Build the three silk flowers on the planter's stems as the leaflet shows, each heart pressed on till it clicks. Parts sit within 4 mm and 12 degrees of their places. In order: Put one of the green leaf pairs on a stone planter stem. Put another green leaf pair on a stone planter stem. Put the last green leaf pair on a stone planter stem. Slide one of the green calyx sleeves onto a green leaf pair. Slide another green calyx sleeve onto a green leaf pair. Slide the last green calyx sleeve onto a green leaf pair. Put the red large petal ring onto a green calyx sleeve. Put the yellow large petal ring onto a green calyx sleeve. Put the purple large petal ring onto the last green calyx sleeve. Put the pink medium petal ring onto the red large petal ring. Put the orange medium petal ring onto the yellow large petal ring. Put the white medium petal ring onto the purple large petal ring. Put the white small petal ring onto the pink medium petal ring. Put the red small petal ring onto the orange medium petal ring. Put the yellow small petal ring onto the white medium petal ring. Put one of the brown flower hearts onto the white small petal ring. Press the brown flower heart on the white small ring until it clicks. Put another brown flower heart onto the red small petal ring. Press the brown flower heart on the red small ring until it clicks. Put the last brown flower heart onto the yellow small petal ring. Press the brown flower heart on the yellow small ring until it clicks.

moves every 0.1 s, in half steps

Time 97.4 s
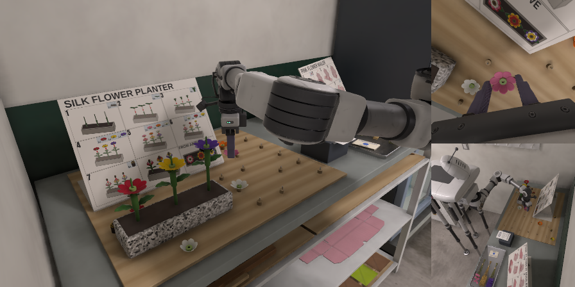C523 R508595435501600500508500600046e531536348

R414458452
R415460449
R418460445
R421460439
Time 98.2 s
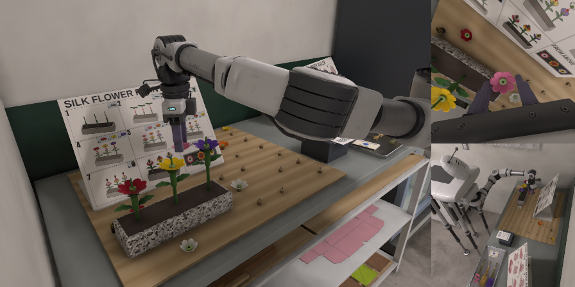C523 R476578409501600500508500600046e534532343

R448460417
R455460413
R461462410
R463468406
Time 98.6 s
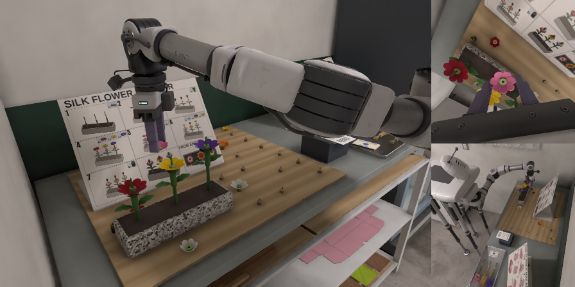C523 R466569391500600499509501600046e537530339

R464474404
R467490409
R470510419
R478530444
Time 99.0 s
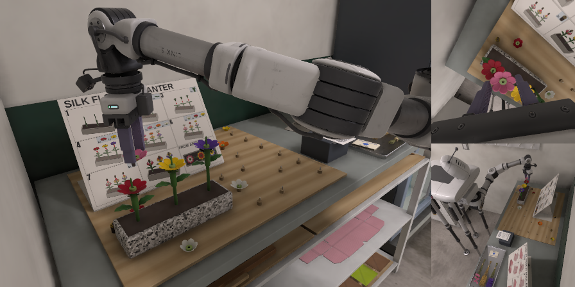C523 R458567372501600499509501600046e538530336

R487538471
R495528491
hold
hold
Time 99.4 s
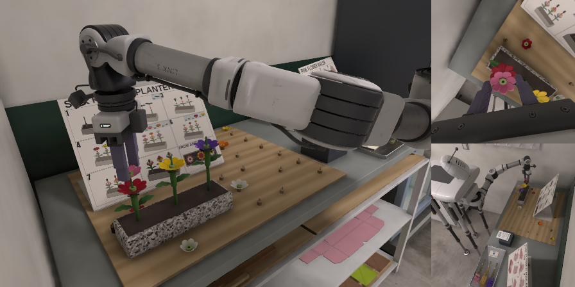C523 R457572368500600499509501600046e538533335

hold
R500500500
R500502500
R500504500
R500508500
R500510500
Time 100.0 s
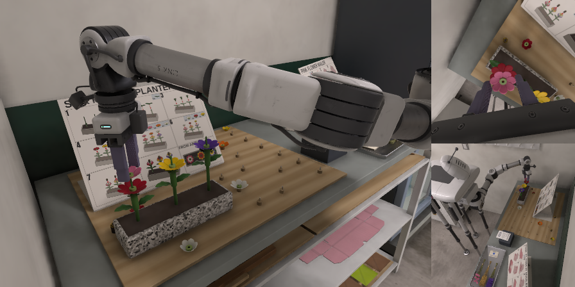C523 R457573368500600499509501600046e538533334

R500512500
R500510500
hold
hold
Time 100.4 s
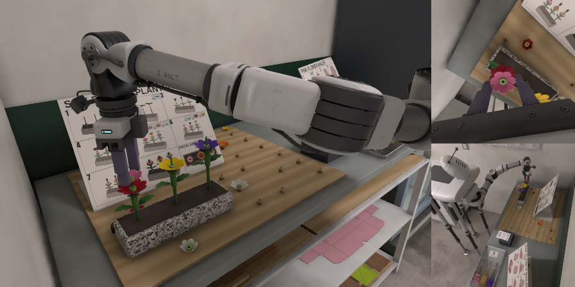C523 R457575368500600499509501600046e538534334

hold
R500516500
R500528500500500500510
R500522500500500500509
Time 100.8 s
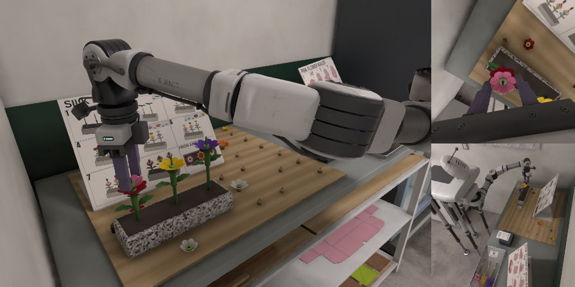C523 R457579368500600499509501600046e538535333

hold
R501500502
R500498500
R500484500
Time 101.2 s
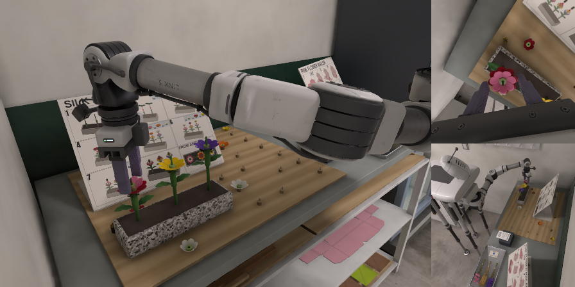C523 R457579368500600499509501600055e538536333

R502466504
R511456526500498500500
R522456552
R531464578500496500500
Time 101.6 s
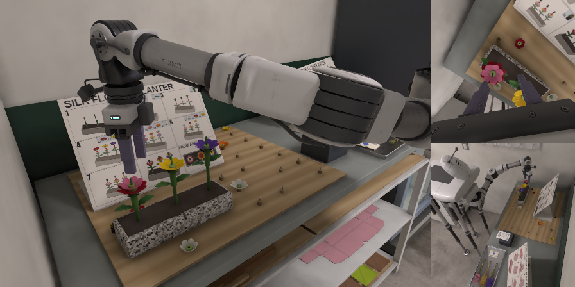C523 R460570375500600499507501600055e538532335

R537474593501494502500
R540484599501492502500e498478519
R542486600501492502500
R542488600499492503500
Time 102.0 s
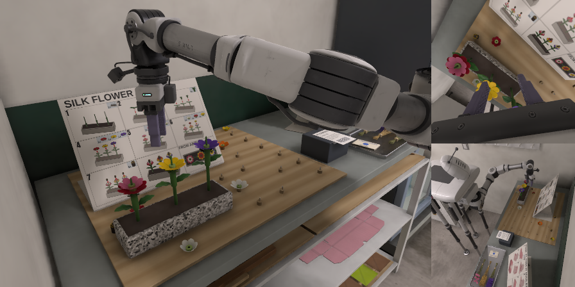C523 R469566396498600499502501600055e538527339

R540490601499492503500
R541492601501492502500
R540492601501492502500
R542490600501492502500
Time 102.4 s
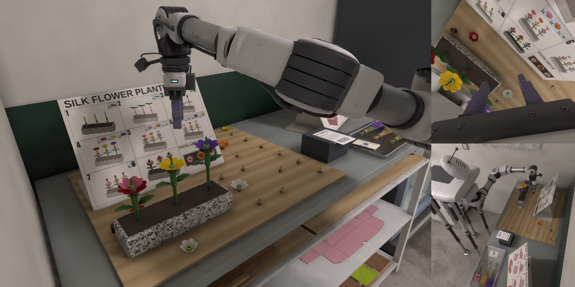C523 R477564418496600498496501600055e535524348

R542490600501492502500
R540492601501492502500
R540494601501492502500
R542492600499492503500
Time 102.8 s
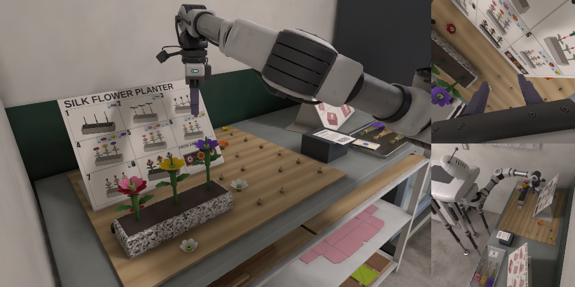C523 R486563439494600498489501599055e532521360

R542492600499490503500
R540498601501490502500
R540506599501492502500
R540518596499492503500
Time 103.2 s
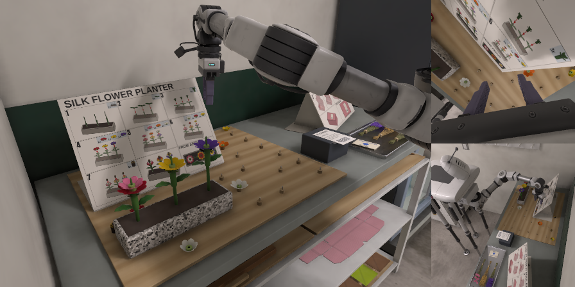C523 R495563460493600497483501598055e531520376

R540532594499492503500
R536550587502492504500
R529566575502492504500
R523582558501494502500
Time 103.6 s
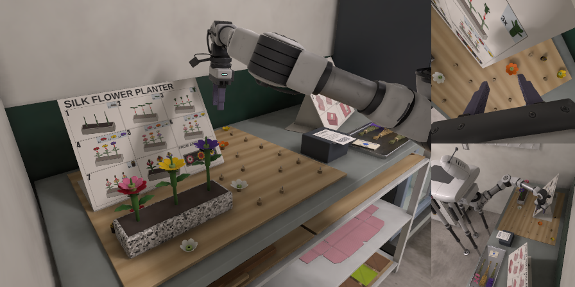C523 R502572476491600497477501597055e530523391

R518594545499494503500
R513602529501494502500
R507600519501496502500
R502584508500498500500
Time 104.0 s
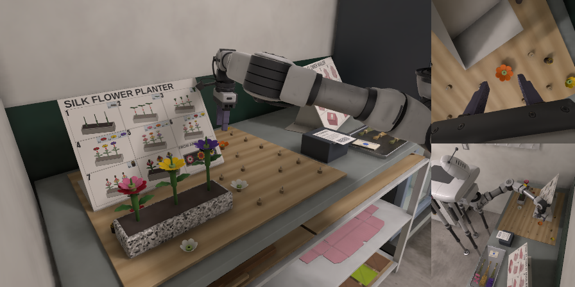C523 R505595483489599496474501596055e528533396

R502562504
R500532500
hold
hold
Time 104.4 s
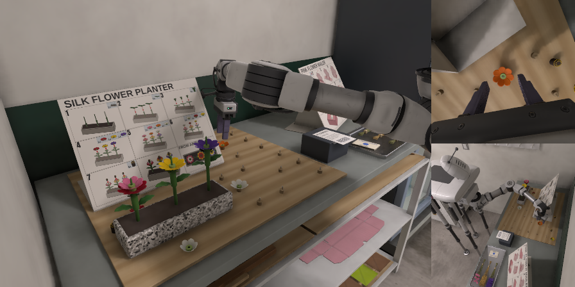C523 R505601483490599496474501596055e527537397

R500516500
R500534500
R500544500
R500538500
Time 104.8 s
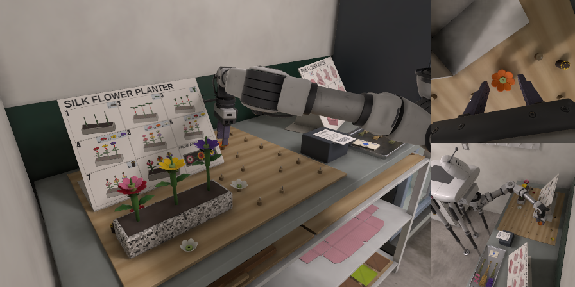C523 R505608483490599496474501596055e526539397

R502524499
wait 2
R500500500500500500497
R500500500500500500496
hold
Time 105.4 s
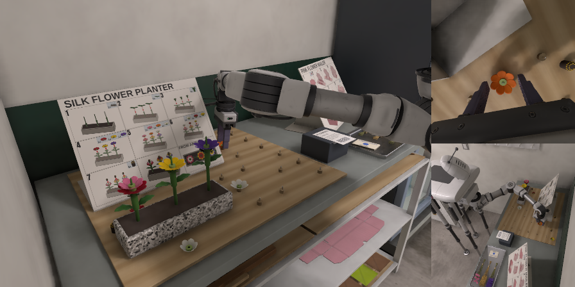C523 R505610483490599496474501596055e526541397

hold
hold
R500500500500500500497
hold
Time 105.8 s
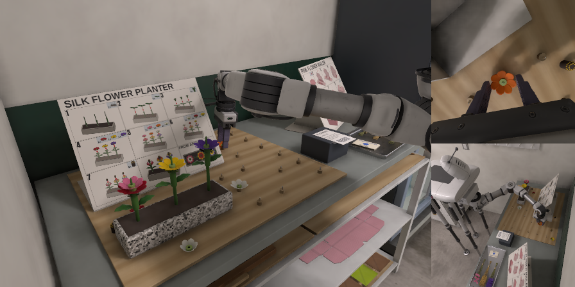C523 R505610483490599496474501596048e526541397

R500500500500500500497
hold
hold
R500496500
R500484500
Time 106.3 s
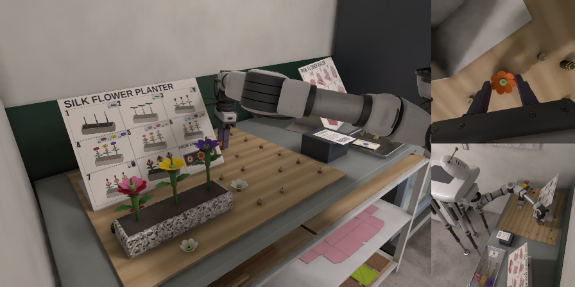C523 R505610483490599496474501596047e526541397

R499466498
R499442494
R501424484
R502414465
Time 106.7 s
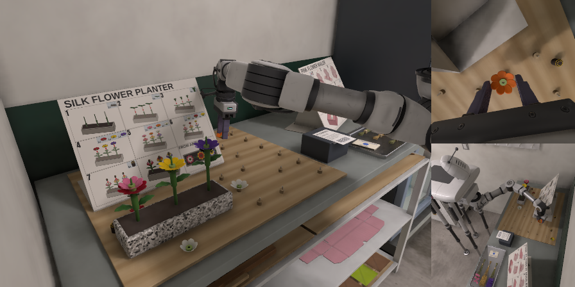C523 R505599482490599496474501596047e527535395

R502416443
R502426425
R504438412e505472414
R503450402e503490406
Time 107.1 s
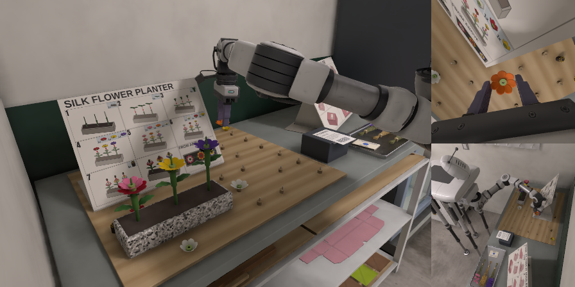C523 R505583467489599497474501596047e528526380

R503462397e508496402
R500468394
R497470394
R491470395
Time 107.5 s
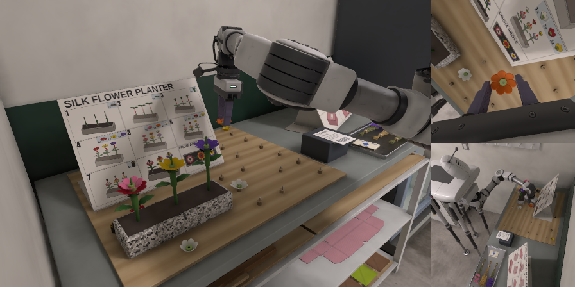C523 R505575445489599497473500596047e531525359

R483470396
R475470398
R470470398
R463470402
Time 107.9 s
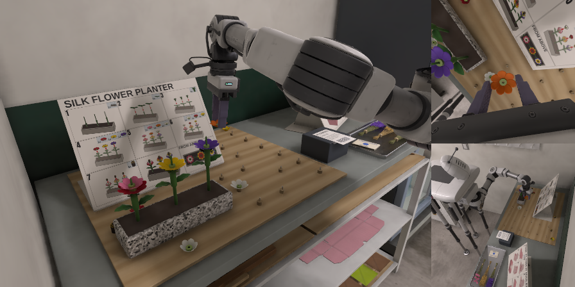C523 R501569423490599497474501596047e538524341

R455470404
R448470408
R444472409
R441476411
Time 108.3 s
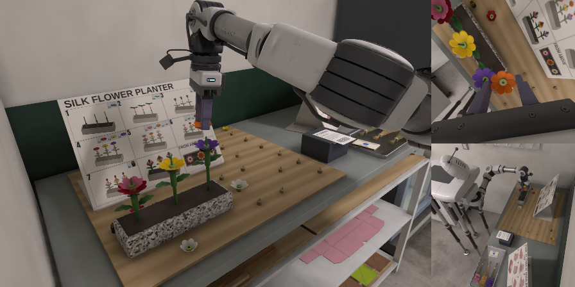C523 R490562403490599497473501596047e544524331

R441482411e519496477
R442498413e519494479
R446516422e514506479
R464534447e505516484
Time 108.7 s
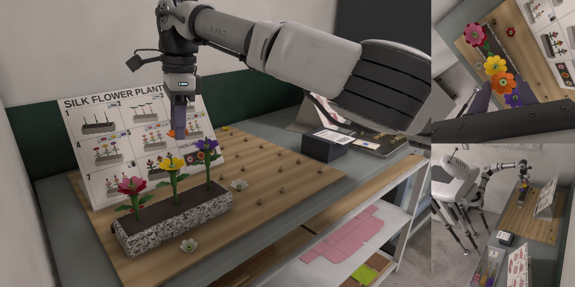C523 R478561385491600496473501596047e547525327

R481542472
R493528490
R497510499
hold
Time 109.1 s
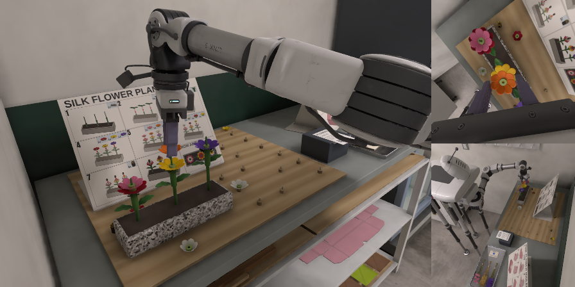C523 R475567381491599496473501596047e547527325

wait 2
R501502502
R501504502
R500508500
R500510500
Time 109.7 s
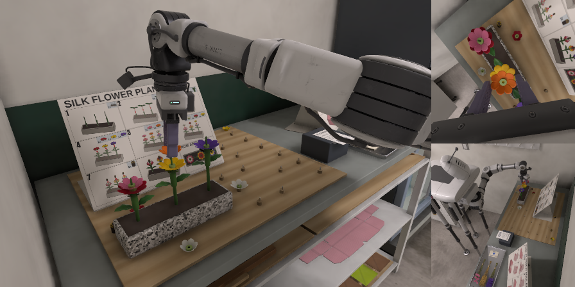C523 R475568382490599496473501596047e547528325

R500510500
R500510500
hold
hold
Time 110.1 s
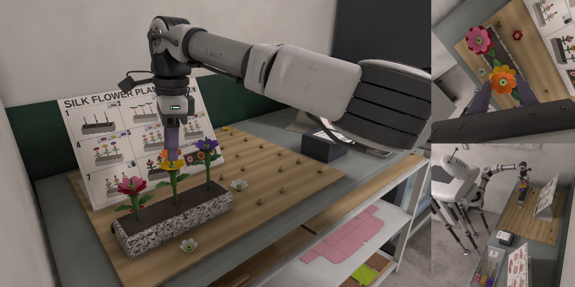C523 R475570382490599496473501596047e547529324

hold
R500516500
R500528500500500500509
R500524500
